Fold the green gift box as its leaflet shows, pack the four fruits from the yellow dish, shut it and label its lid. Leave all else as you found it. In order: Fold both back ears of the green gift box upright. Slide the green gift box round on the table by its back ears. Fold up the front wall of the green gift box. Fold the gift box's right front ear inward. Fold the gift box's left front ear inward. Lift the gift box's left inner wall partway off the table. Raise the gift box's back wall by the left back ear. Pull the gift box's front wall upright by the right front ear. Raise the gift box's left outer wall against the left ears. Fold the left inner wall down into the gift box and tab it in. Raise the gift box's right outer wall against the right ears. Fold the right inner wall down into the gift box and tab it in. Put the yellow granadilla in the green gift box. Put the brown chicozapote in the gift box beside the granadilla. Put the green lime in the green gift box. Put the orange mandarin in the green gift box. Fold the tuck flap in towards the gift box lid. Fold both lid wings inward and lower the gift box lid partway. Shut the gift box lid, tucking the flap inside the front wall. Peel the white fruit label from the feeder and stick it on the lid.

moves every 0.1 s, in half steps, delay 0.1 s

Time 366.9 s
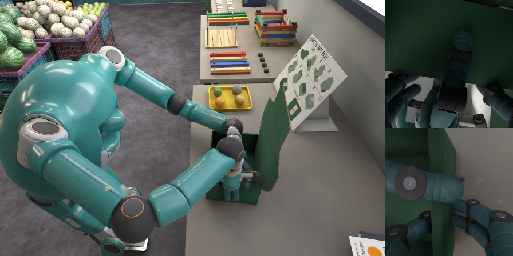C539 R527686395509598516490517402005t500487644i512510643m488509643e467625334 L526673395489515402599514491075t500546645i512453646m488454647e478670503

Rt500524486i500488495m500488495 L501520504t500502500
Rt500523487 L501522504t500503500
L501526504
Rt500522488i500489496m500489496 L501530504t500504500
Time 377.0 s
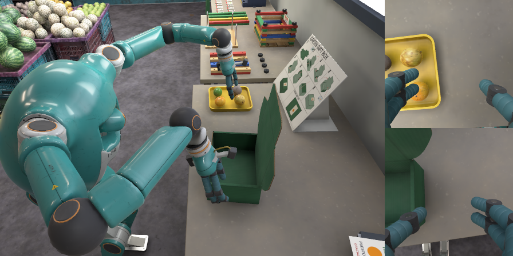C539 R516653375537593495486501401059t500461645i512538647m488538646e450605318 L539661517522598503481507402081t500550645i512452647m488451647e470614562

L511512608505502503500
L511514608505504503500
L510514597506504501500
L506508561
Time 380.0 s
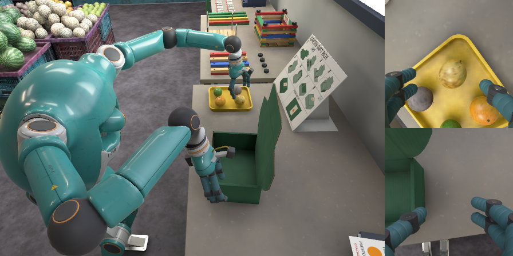C539 R515653375537593495486500401059t500461645i512538647m488538646e450604318 L550680539520598506434518427080t500548645i512449647m488451647e469621562

L500552498i500504500m500505500
L500542500t500499500i500504500m500505500
L500524502t500498500i500504500m500505500
Lt500497500i500504500m500505500
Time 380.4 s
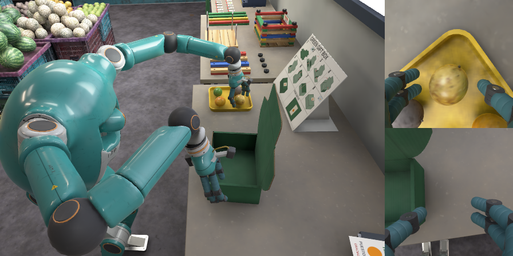C539 R515652375537593495486500401059t500461645i512538647m488538646e450604318 L550690539520598506434518427075t500547645i512453647m488456647e470625562

Lt500497500i500504500m500505500
Lt500497500i500504500m500505500
Lt500495500i500505500m500505500
Lt500495500i500505500m500505500
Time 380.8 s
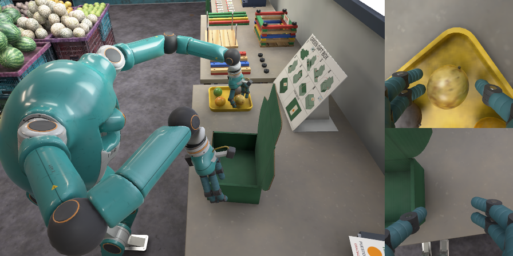C539 R515652375537593495486500401059t500461645i512538647m488538646e450604318 L550691539520598506434518427067t500544645i512458647m488461647e470625561

Lt500495500i500505500m500505500
Lt500495500i500505500m500505500
Lt500495500i500505500m500505500
Lt500495500i500506500m500505500
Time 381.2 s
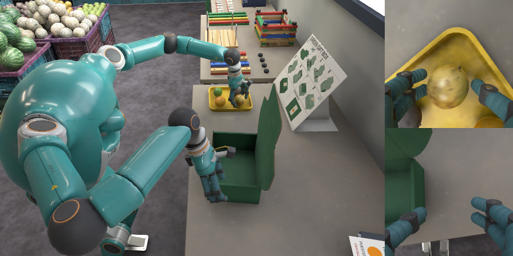C539 R515652375537593495486500401059t500461645i512538647m488538646e450604318 L550691539520598506434518427055t500538645i512464647m488467647e470625562

Lt500495500i500506500m500505500
Lt500495500i500506500m500506500
Lt500501500i500506500m500500499
Lt500501500i500506500
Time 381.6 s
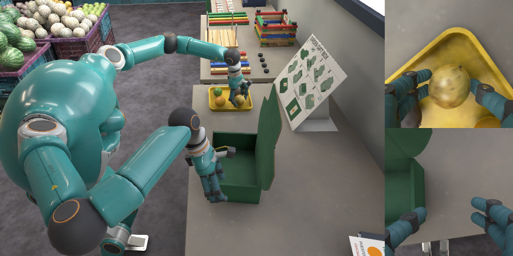C539 R515652375537593495486500401059t500461645i512538647m488538646e450604318 L550691539520598506434518427046t500534646i512470647m488470647e470625562

Lt500497499i500502499m500503499
Lt500491499i500502499m500506500
Lt500488498i500504498m500508499
Li500506499
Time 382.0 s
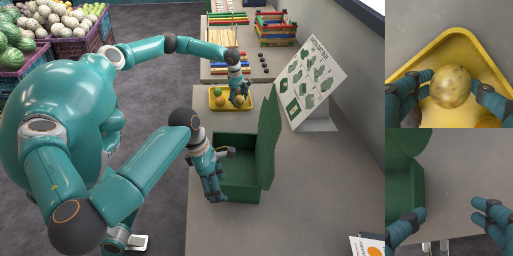C539 R515652375537593495486500401059t500461645i512538647m488538646e450604318 L550691539520598506434518427045t500534645i512472647m488471647e470625562

Li500507498m500509498
hold
hold
L500454492498494500500i500506499
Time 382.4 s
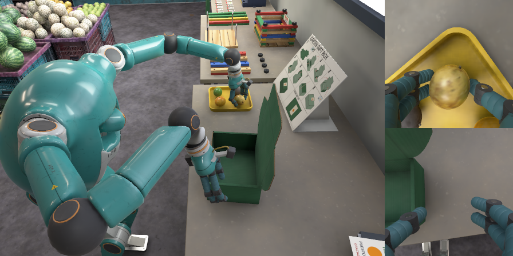C539 R515652375537593495486500401059t500461645i512538647m488538646e450604318 L550691539520598506434518427042t500532645i512473646m488472647e470625562

L498410481494488499500
L495398468494486499500
L490416455494484499500
L489440432492480498500
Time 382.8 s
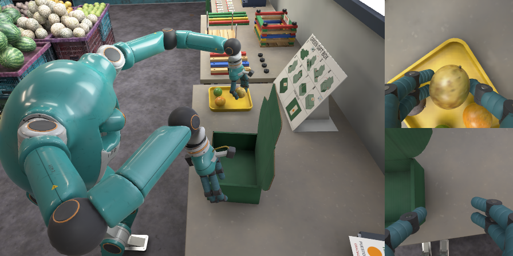C539 R515652375537593495486500401059t500461645i512538647m488538646e450604318 L550676535520598505440516422042t500532645i512473646m488472647e470620562

L485460414490474498500
L484474402488472497500
L484478395488472497500
L482480393488472497500
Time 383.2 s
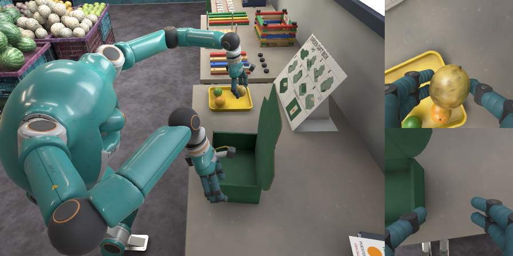C539 R515653375537593495486500401059t500461645i512538647m488538646e450604318 L547666517522598502455511411042t500532645i512473646m488472647e474618558

L482480393488472497500
L483482391488472497500
L483484391488474497500
L485486392490478498500
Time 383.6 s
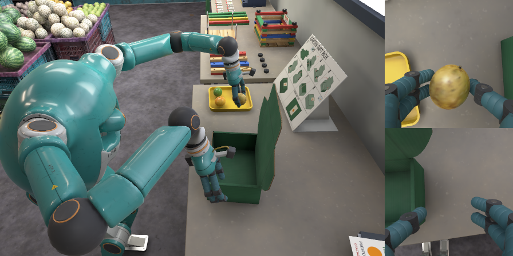C539 R515652375537593495486500401059t500461645i512538647m488538646e450604318 L543662494524597498475505403042t500532645i512473646m488472647e481620550

L489490392492484498500
L491498391496490501500
L493504391
L493506389500500500500
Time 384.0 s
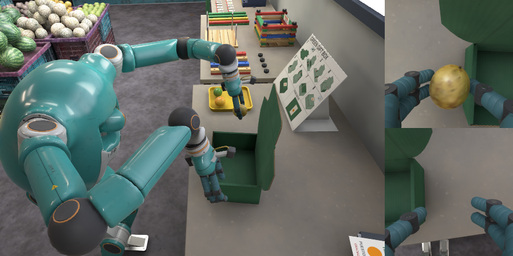C539 R515652375537593495486500401059t500461645i512538647m488538646e450604318 L541660470525597496487500401042t500532645i512473646m488472647e490622535

L493506389
L492506387
L493506389
L493508389
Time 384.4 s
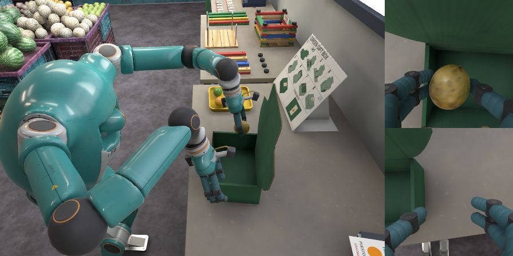C539 R515652375537593495486500401059t500461645i512538647m488538646e450604318 L539662446525597497487500401042t500532645i512473646m488472647e497622515

L495512398
L495526417
L496544439
L498564465
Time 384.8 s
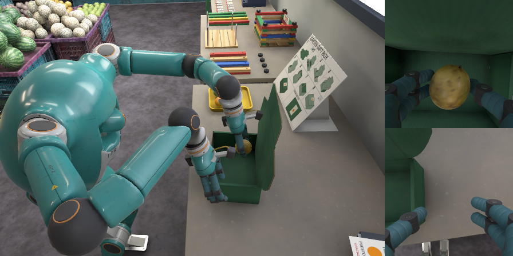C539 R515652375537593495486500401059t500461645i512538647m488538646e450604318 L538665425526597497487500401042t500532645i512473646m488472647e498622495

L500578484
L501580496498500501500
L500574500
L500558502
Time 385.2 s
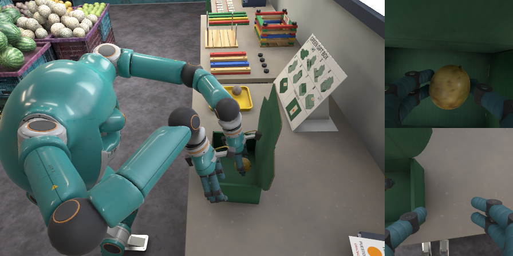C539 R515653375537593495486500401059t500461645i512538647m488538646e450604318 L538680420525597497487500401042t500532645i512473646m488472647e497630491

L500542500
L500522500
L500508500
hold
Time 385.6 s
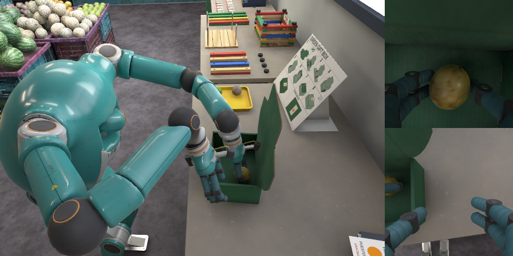C539 R515652375537593495486500401059t500461645i512538647m488538646e450604318 L538690420525597496487499401042t500532645i512473646m488472647e496634491

hold
Lt500495499i500502500m500505499
Lt500501500i500501500m500501500
Lt500502500i500499500m500498500
Lt500502500i500497500m500497500
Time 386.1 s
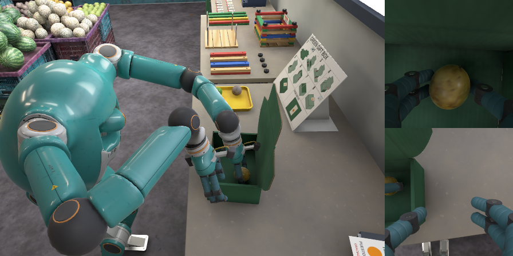C539 R515652375537593495486500401059t500461645i512538647m488538646e450604318 L538690420525597496487499401043t500533646i512473647m488472647e496634491

Lt500503500i500496500m500496500
Lt500507500i500490500m500491500
Lt500515500i500483500m500484500
Lt500517500i500479500m500480500
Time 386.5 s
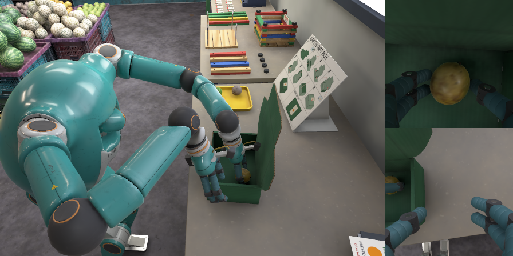C539 R515652375537593495486500401059t500461645i512538647m488538646e450604318 L538690420525597496487499401053t500537646i512468647m488467647e496634491

hold
hold
hold
hold
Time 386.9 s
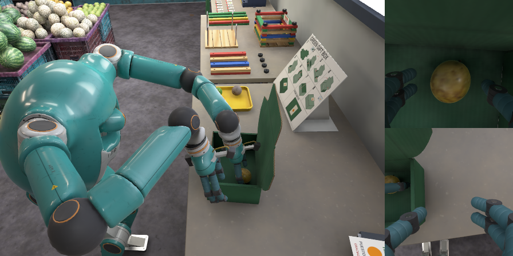C539 R515652375537593495486500401059t500461645i512538647m488538646e450604318 L538690420525597496487499401088t500553646i512448647m488448647e496634491

hold
hold
L498486500
L496462501
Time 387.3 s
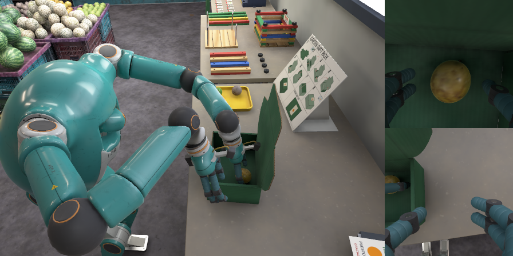C539 R515652375537593495486500401059t500461645i512538647m488538646e450604318 L538690420525597496487499401089t500554646i512447647m488447647e496634491

L494434501
L491416502
L492408508e509458504
L495410521502500500500e507462514
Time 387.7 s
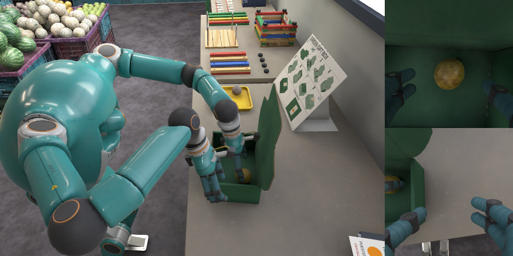C539 R515652375537593495486500401059t500461645i512538647m488538646e450604318 L537678420525597496487499401089t500554646i512447647m488447647e497628492

L500430545
L504456571502502500500
L507480592504504501500
R500500500 L510490603504504501500
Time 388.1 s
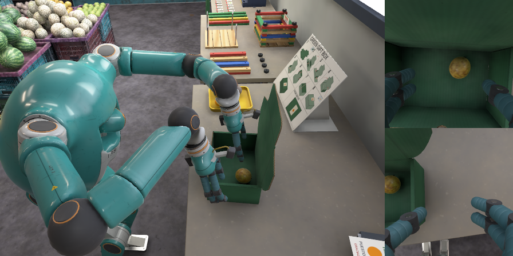C539 R515652375537593495486501401059t500461645i512538647m488538646e450605318 L536662429525597497487500401089t500554646i512447647m488447647e498622500

L511494610504504501500
L512496612504504501500
L512496612503504503500
L511496610503504503500
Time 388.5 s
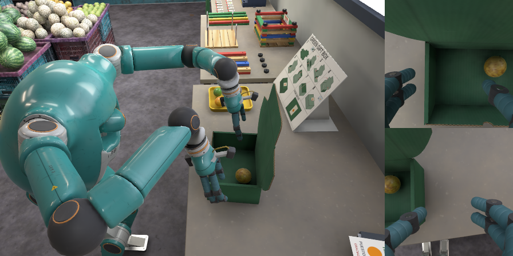C539 R515652375537593495486501401059t500461645i512538647m488538646e450605318 L539661452525597498484503401089t500554646i512447647m488447647e496621520

L511496610504504501500
L509500611504504501500
L509500609504506501500
L509502609505506503500
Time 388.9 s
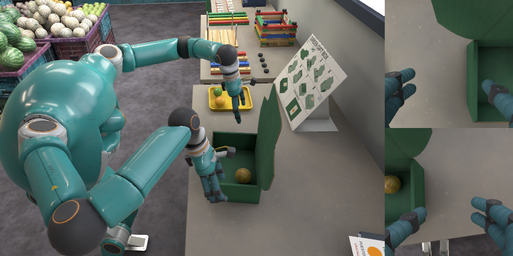C539 R515652375537593495486501401059t500461645i512538647m488538646e450605318 L541660476524597500480504402089t500554646i512447647m488447647e489620538

L509504609505506503500
L507506611505508503500
L507508609508508502500
L507508609508506502500
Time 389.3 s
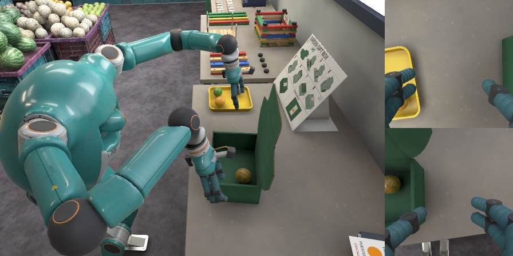C539 R515652375537593495486501401059t500461645i512538647m488538646e450605318 L542661500522598502475507403089t500554646i512447647m488447647e479617552

L507506609505506503500
L507506611505508503500
L507508611506508501500
L507508609506508501500
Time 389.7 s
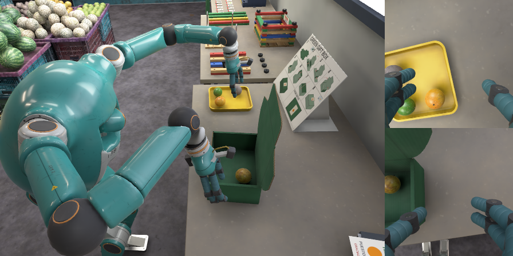C539 R515652375537593495486501401059t500461645i512538647m488538646e450605318 L544662524520598505470511405089t500554646i512447647m488447647e470614561

L508510605505508503500
L512516604505506503500
L518532599504504501500
L526548590
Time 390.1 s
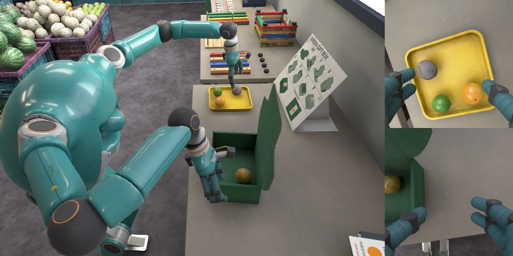C539 R515652375537593495486501401059t500461645i512538647m488538646e450605318 L546665548518598508464514408089t500554646i512447647m488447647e464613566

L524548565
L513526532
hold
hold
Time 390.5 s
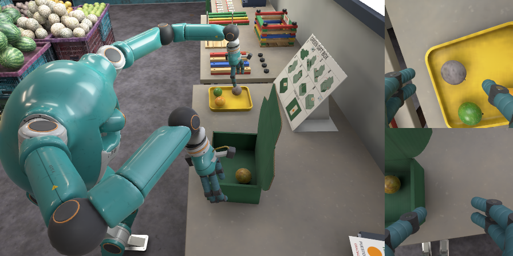C539 R515652375537593495486500401059t500461645i512538647m488538646e450605318 L550673562518598508463514408089t500554646i512447647m488447647e465616566

hold
L500530498t500493500i500504500m500504500
L500558498
L499568498502500500500i500504500m500505500
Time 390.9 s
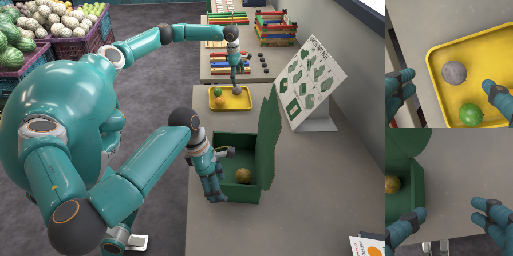C539 R515652375537593495486500401059t500461645i512538647m488538646e450605318 L550674562519598509464515408087t500553646i512448647m488448647e465617566

L498560500t500499500i500505500m500505500
L500550498m500505500
L500540500t500499500i500505500m500505500
L500524502t500498500i500505500m500505500
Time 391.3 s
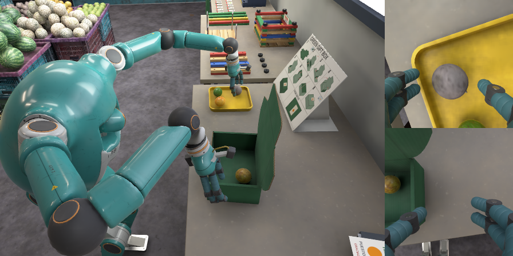C539 R515652375537593495486500401059t500461645i512538647m488538646e450605318 L550688562519598509463516408077t500548646i512453647m488454647e465622565

Lt500497500i500505500m500505500
Lt500497500i500505500m500505500
Lt500497500i500505500m500505500
Lt500496500i500505500
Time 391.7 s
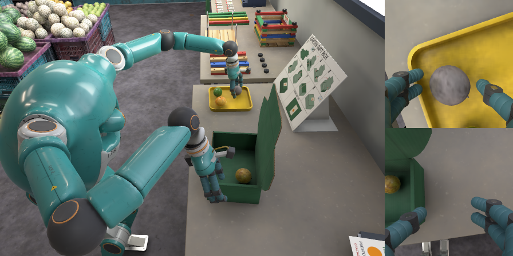C539 R515652375537593495486501401059t500461645i512538647m488538646e450605318 L550690562519598510464517408070t500545646i512459647m488456646e465623565

Lt500496500i500505500m500505501
Lt500495500i500505500
Lt500495500i500505500m500501501
Lt500495500i500505500
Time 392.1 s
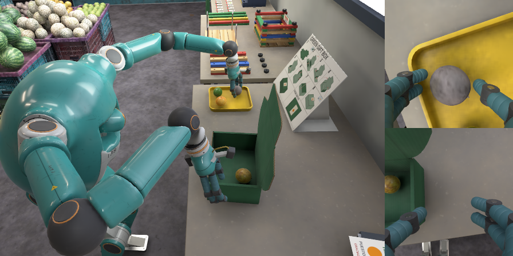C539 R515652375537593495486501401059t500461645i512538647m488538646e450605318 L550690562519598510464517408063t500541646i512465647m488457646e465623565

Lt500495500i500505500m500501500
Lt500495500i500505500m500501500
Lt500495500i500506500m500501500
Lt500498499i500502499m500502500
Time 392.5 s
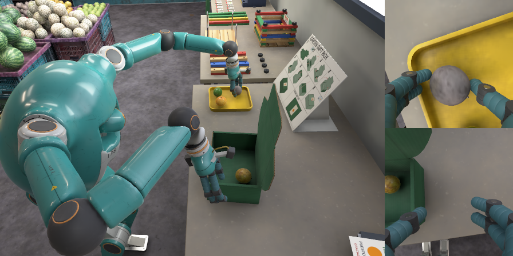C539 R515652375537593495486501401059t500461645i512538647m488538646e450605318 L550690562519598510464517408055t500535646i512469647m488456646e465623565

Lt500496499i500504499m500505500
Lt500492498i500507498m500508500
hold
Lt500492498i500509498m500509500
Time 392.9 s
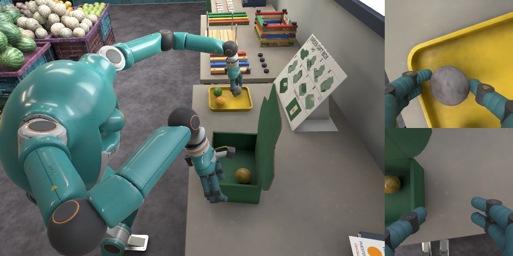C539 R515652375537593495486501401059t500461645i512538647m488538646e450605318 L550690562519598510464517408053t500533645i512470647m488457646e465623565

Lt500492499m500509500
Li500510498m500509500
hold
Li500511498m500509500
